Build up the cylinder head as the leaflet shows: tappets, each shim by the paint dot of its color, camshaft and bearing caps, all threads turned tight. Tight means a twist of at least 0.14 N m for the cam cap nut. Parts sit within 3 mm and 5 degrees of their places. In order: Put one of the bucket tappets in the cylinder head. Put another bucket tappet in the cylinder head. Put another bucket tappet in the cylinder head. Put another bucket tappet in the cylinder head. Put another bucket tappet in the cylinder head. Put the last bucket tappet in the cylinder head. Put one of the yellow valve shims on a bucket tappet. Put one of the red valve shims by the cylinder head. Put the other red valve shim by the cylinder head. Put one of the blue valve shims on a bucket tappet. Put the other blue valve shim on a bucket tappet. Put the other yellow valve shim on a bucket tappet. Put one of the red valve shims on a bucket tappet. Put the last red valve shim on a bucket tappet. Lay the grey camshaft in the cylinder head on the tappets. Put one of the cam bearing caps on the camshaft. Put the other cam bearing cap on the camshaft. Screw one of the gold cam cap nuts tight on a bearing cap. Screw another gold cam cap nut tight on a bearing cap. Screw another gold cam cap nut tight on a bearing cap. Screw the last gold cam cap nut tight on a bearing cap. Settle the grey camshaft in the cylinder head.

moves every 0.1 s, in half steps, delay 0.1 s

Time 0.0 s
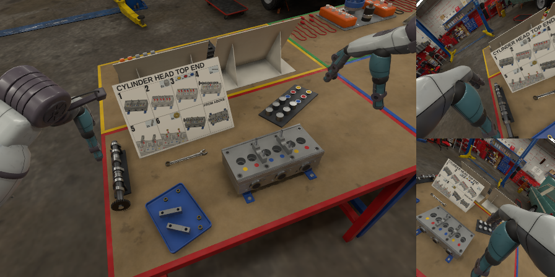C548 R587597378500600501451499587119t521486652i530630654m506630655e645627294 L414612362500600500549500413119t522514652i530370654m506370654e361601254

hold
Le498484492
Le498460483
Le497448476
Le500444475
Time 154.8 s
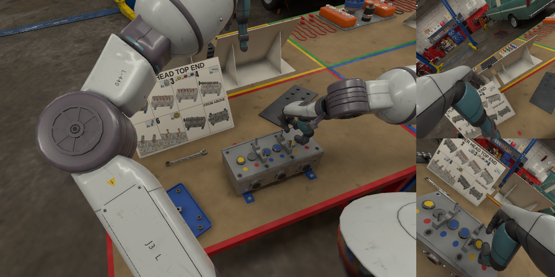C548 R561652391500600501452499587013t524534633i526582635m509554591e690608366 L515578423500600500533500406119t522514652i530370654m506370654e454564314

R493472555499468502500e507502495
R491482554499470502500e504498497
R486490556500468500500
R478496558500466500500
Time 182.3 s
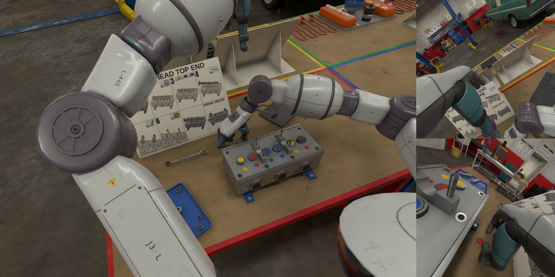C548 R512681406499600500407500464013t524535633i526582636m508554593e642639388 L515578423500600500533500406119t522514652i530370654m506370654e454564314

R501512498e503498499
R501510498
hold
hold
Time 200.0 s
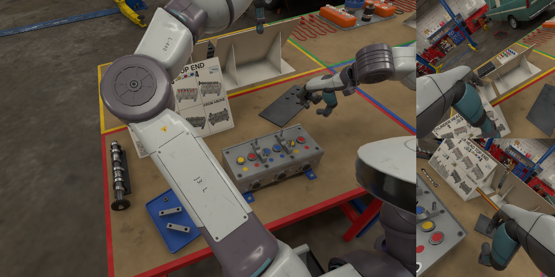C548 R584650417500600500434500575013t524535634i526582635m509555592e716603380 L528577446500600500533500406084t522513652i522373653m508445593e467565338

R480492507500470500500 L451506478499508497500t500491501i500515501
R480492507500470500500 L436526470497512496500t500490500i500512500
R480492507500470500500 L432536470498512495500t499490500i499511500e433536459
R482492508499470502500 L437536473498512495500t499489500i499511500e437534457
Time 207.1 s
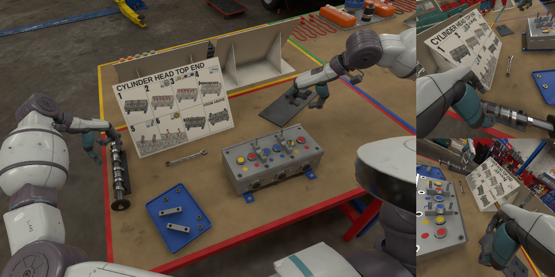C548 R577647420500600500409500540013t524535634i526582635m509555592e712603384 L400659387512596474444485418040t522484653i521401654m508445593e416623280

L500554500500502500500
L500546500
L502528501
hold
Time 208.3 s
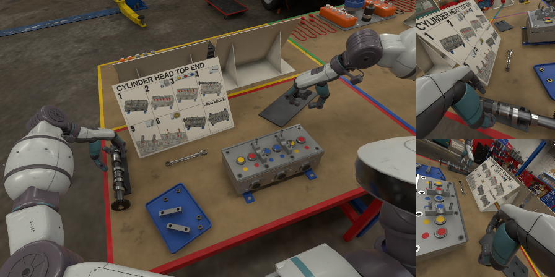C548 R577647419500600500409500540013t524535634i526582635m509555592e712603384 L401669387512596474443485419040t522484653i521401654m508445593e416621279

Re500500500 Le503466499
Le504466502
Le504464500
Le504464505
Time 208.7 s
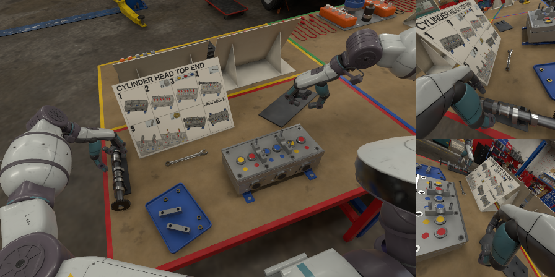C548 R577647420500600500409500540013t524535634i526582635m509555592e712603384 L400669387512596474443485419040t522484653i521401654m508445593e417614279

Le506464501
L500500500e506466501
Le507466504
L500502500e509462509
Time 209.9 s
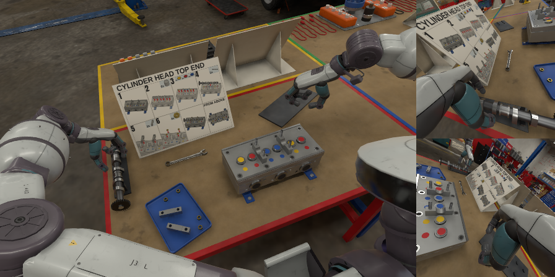C548 R577647420500600500409500540013t524535634i526582635m509555592e712603384 L401669387512596474443485419040t522484653i521401654m508445593e422592283

L504502493500514500500
L508504489500530500500e497520510
L509506487500534500500e494528511
L508508486498534499500e496528512
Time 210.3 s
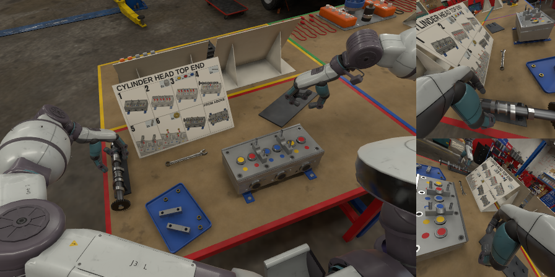C548 R577647420500600500409500541013t524535634i526582635m509555592e712603384 L402670385507596473430485430040t522484653i521401654m508445593e421595284

L506506485498534499500e496528512
L508508486500534500500e495526513
L507512488500534500500e498522517
L506514494497534501500e500528521
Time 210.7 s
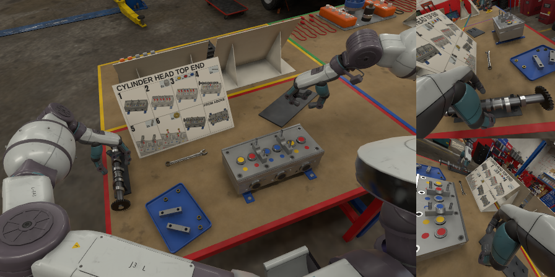C548 R577647420500600501409500540013t524535634i526582635m509555592e712603384 L403671382501596472416486448040t522484653i521401654m508445593e420600286

L504518497497530501500e500530521
L501522498498524499500e500528516
L501524498e498526508
L500522500500504500500e498518504
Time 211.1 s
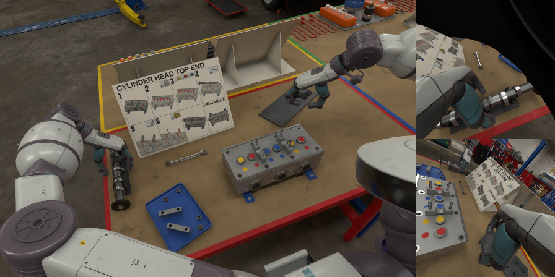C548 R577647420500600500409500540013t524535634i526582635m509555592e712603384 L403675381495596472407485466040t522484653i521401654m508445593e420606290

L501514498e497512501
hold
L500500500
hold
Lt500498500i500502500
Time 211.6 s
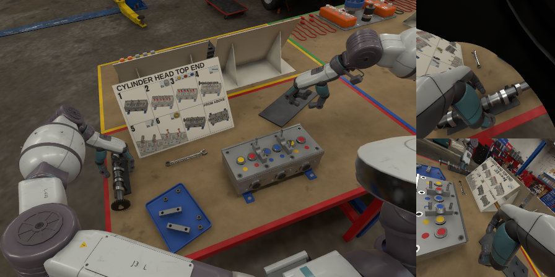C548 R577647420500600500409500540013t524535634i526582635m509555592e712603384 L403678381495596472407485466040t522484653i521401654m508445593e420609290

Lt500495500i500505500
hold
Lt500496500i500505500
Lt500496500i501504500
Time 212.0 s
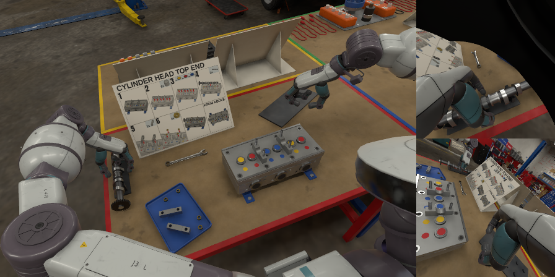C548 R577647420500600500409500540013t524535634i526582635m509555592e712603384 L403678381495596472407485466034t522479653i521405654m508445593e420609290

Li501504500
Lt500496500i501504500
Lt500496500i500504500
Lt500496500i500504500
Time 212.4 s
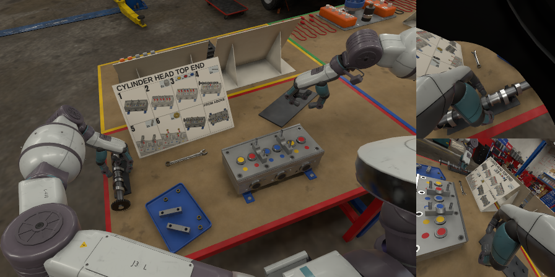C548 R577647420500600500409500540013t524535634i526582635m509555592e712603384 L403678381495596472407485466027t521475653i523410654m508445593e420609290

Lt500496500i500504500
Lt500496500i500504500
Lt500496500i500504500
Lt500496500i500504500
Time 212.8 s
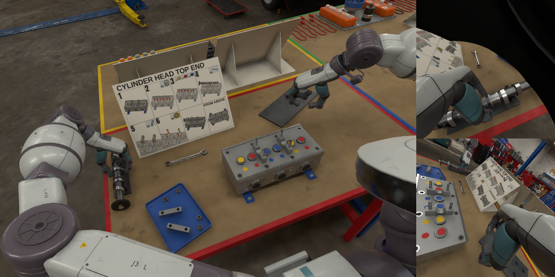C548 R577647420500600500409500540013t524535634i526582635m509555592e712603384 L403678381495596472407485466021t522471653i523414655m508445593e420609290

Lt499496500i500504500
Lt500494499i501506499m500500499
Lt502482495i503518495m500500496
Lt503470490i505529490
Lt503468489i505531489m500500496
Lt503468490i505531489m500500496
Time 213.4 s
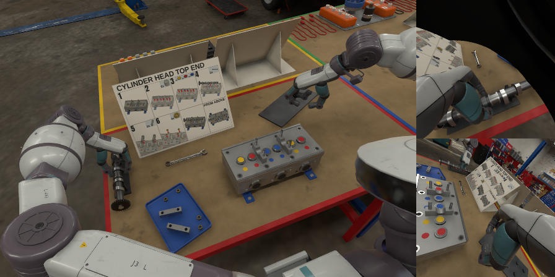C548 R577647420500600500409500540013t524535634i526582635m509555592e712603384 L403678381495596472407485466015t522467653i523417654m508445590e420609290

Li505531489m500500496
Lt503470490m500500496
Lm500500496
hold
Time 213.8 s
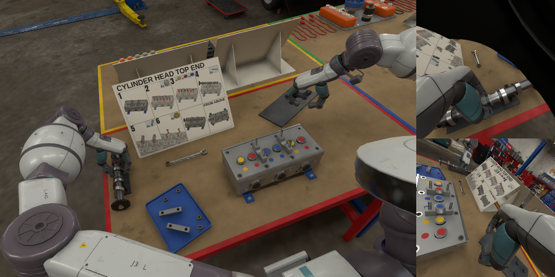C548 R577647420500600500409500540013t524535634i526582635m509555592e712603384 L403678381495596472407485466014t522466653i523419654m509445585e420609290

Lm500500496
hold
L502492501
L502486501m500499498
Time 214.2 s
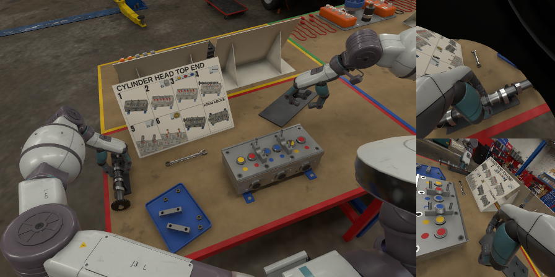C548 R577647420500600500409500540013t524535634i526582635m509555592e712603384 L403678381495596472407485466014t522466653i523419654m509445580e420609290

L502480501
L504474502
L504466502
L504462500
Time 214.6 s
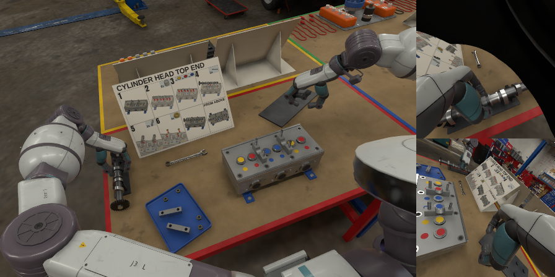C548 R577647420500600500409500540013t524535634i526582635m509555592e712603384 L403677381495596472407485466014t521466653i523418654m509444579e420609290

L504460502
Lt507469490
hold
L503490499497500501500
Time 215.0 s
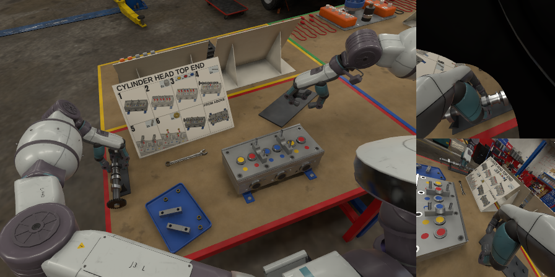C548 R577647420500600500409500540013t524535634i526582635m509555592e712603384 L403672382495596473407485466014t519466653i523418654m509444578e420607289

hold
Le504490502
Le505482503
Lt504469489e508472507
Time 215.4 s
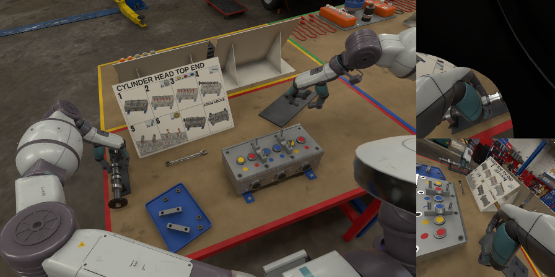C548 R577647420500600500409500540013t524535634i526582635m509555592e712603384 L403673381495596472407485466014t521466653i523418654m509444578e420607290

Le510464510
Le514456512
Le513460514
Le513464514
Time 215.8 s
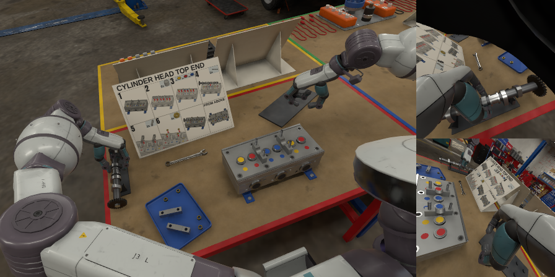C548 R577647420500600500409500540013t524535634i526582635m509555592e712603384 L403673381495596472407485466014t519466653i523418654m509444578e422598292

Le516462513
Le517462516
Le513470514
hold
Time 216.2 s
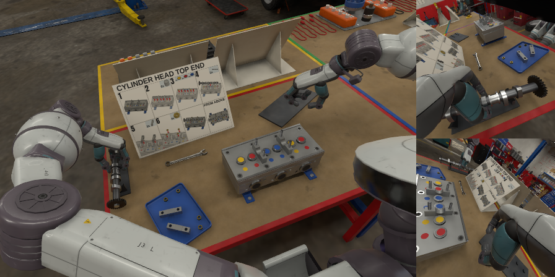C548 R577647420500600500409500540013t524535634i526582635m509555592e712603384 L403673381495596472407485466014t519465653i523418654m509444578e425593294

L503488499
hold
hold
hold
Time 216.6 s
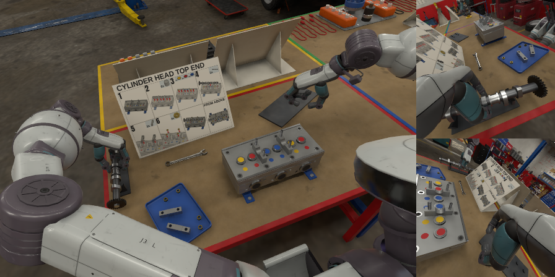C548 R577647420500600500409500540013t524535634i526582635m509555592e712603384 L403673381495596472407485466014t519466653i523418654m509444578e425592295

hold
L503484499
L504468497
L506450497e495500484
L518440487e488508464
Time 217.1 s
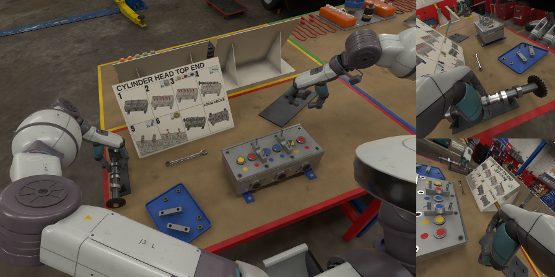C548 R576647420500600500409500540013t524535634i526582635m509555592e712603384 L403670381494596472407485466014t519466653i523418654m509444578e425591294

L529440475e483512448
L540442465500506500500e481514442
L545444458500512500500e481520442
L547454459498516499500e485528449
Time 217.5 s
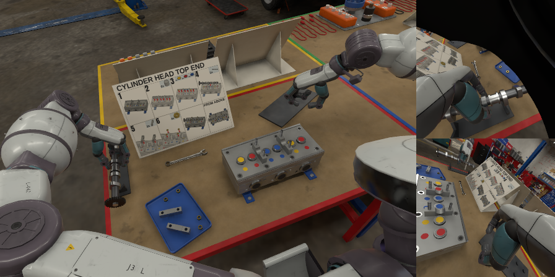C548 R577647420500600500409500540013t524535634i526582635m509555592e712603384 L411659374492596473406484471014t519465653i523418654m509444578e420595280

L543460462498518499500e488526464
L541466465496520498500e492522473
L542468468497520496500e494518478
L548468469499522497500e494516481
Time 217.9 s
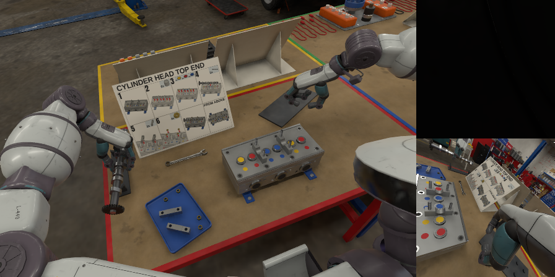C548 R577647420500600500409500540013t524535634i526582635m509555592e712603384 L418654367489596473403484483014t519465653i523418654m509444578e418600274

L558464468498524499500e497508480
L572460468496528498500e500496487
L583460472496532498500e503486495
L591462479498534499500e504482505
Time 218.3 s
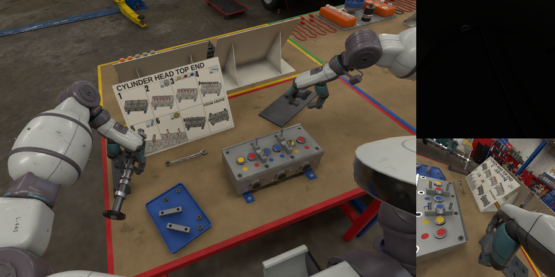C548 R577647420500600500409500540013t524535634i526582635m509555592e712603384 L433648360484596476401485506014t519466653i523418654m509444578e417602269

L594464485498534499500e506480514
L590468489496532498500e507478524
L582470496496530498500e509476530
L572474500496526498500e510478533
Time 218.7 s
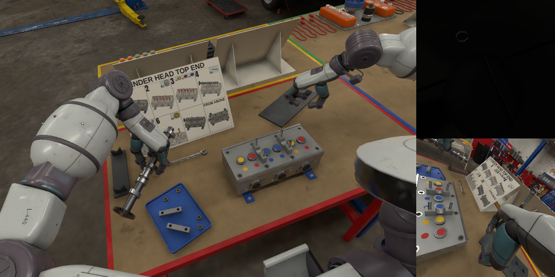C548 R577647420500600500409500540013t524535634i526582635m509555592e712603384 L451643357478596481406484530014t519465653i523418654m509444578e419598273

L564478503496522498500e510480533
L557480504498520499500e509482530
L556480505498520499500e511478531
L563478505498522499500e514474537
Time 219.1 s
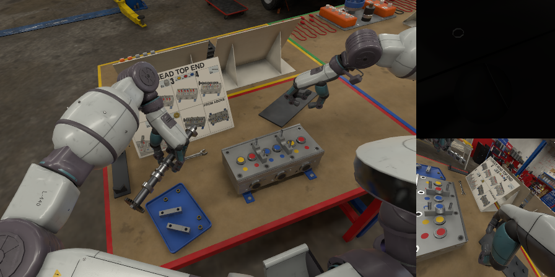C548 R577647420500600500409500540013t524535634i526582635m509555592e712603384 L464640358476596484412485545014t519465653i523418654m509444578e421594280

L573476508498526499500e518470546
L585476512498530499500e522468555
L593476514498532499500e528466565
L596476515500534500500e535464571
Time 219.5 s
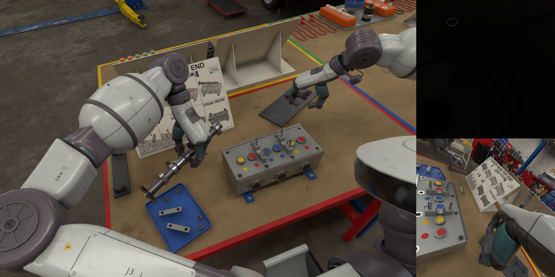C548 R577647420500600500409500540013t524535634i526582635m509555592e712603384 L481638361473596489424486563014t519465653i523418654m509444578e425588292

L598476516500534500500e541464576
L595476517500534500500e546466579
L590478519500534500500e548468576
L580482520498530499500e547472569
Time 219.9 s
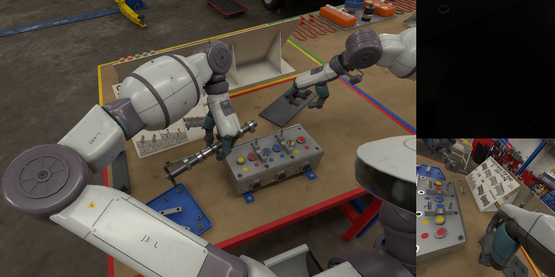C548 R577647420500600500409500540013t524535634i526582635m509555592e712603384 L499635365471595495441486579014t519465653i523418654m509444578e432583305

L570484517498526499500e545476560
L558486515500522500500e538480548
L551486514500518500500e536482542
L553486515500518500500e538484543
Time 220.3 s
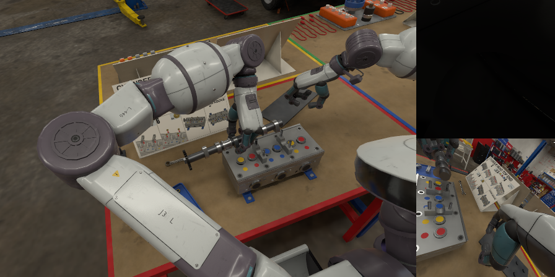C548 R577647420500600500409500540013t524535634i526582635m509555592e712603384 L513634370470595500457486589014t518465652i523418654m509444578e442578318

L558486515500520500500e544486549
L566488520500514500500e547484548
L572492523502506501500e552486551
L570496522e550488547
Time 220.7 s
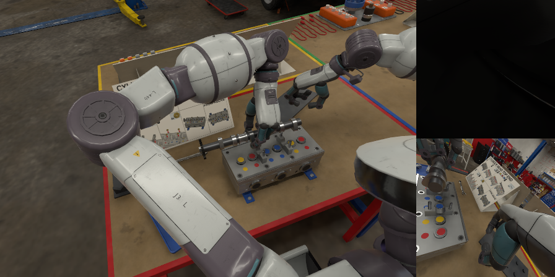C548 R577647420500600500409500540013t524535634i526582635m509555592e711603384 L526634374471596503467487594014t518465652i523418654m509444578e451576329

L560502519e544492540
L547510514500500500500e535498532
L534518509e523504524
L516520504e510508515
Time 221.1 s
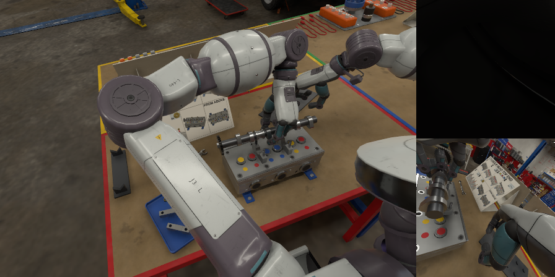C548 R577647420500600500409500541013t524535634i526582635m509555592e712603384 L538637378470595503468487594014t518465652i523418654m509444578e460575339

L504518500e501510507
L501506498e498500499
L502496496e499496497
Le499496497
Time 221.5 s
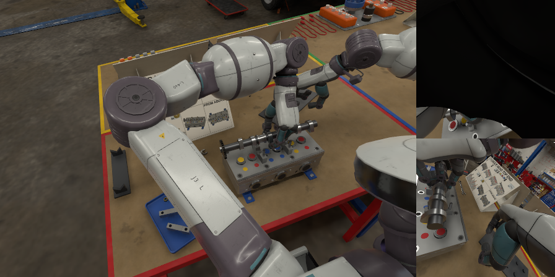C548 R577647420500600500409500540013t524535634i526582635m509555592e712603384 L539642379470595503468487594014t518465652i523418654m509444578e461577341

hold
L501488498
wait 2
L502486496
hold
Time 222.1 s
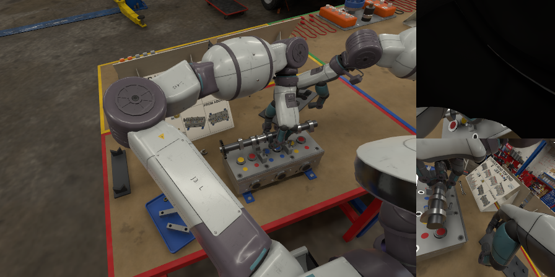C548 R577647420500600500409500540013t524535634i526582635m509555592e712603384 L539642379471595504468487594014t518465652i523418654m509444578e461577341

hold
hold
L504502502500490504500e505496503
L505516503500482509500e506500506
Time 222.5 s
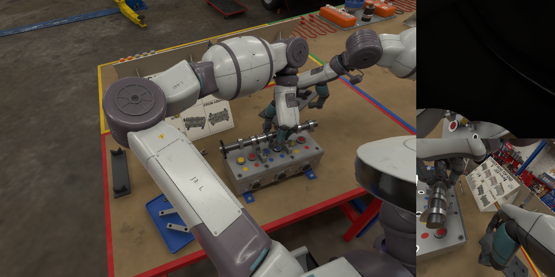C548 R577647420500600500409500540013t524535634i526582635m509555592e712603384 L539642379470595503467486593014t518465652i523418654m509444578e461577341

L504524502499486506500e505506507
L502524501499492502500e500508504
L501520498e500508504
L502516496e500508504
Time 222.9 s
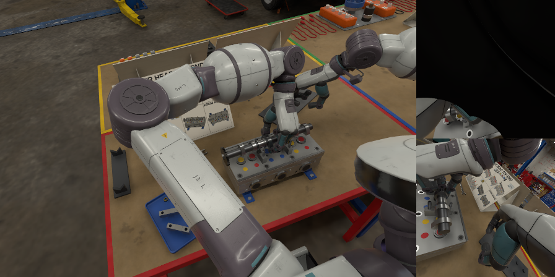C548 R577647420500600500409500540013t524535634i526582635m509555592e712603384 L539649380467594499459486590014t518466652i523418654m509444578e462579343

L504506497e501504503
Le503494499
hold
hold
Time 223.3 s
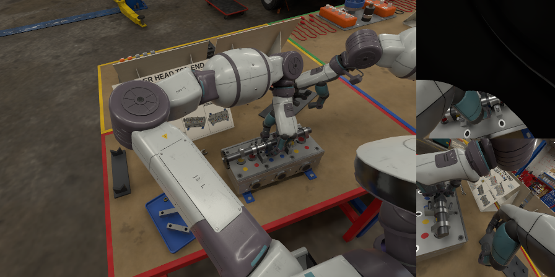C548 R577647420500600500409500540013t524535634i526582635m509555592e712603384 L539652379467594499459486590014t518465652i523418654m509444578e461581343

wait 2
L501490498
L502492496
L502494496
L501496498
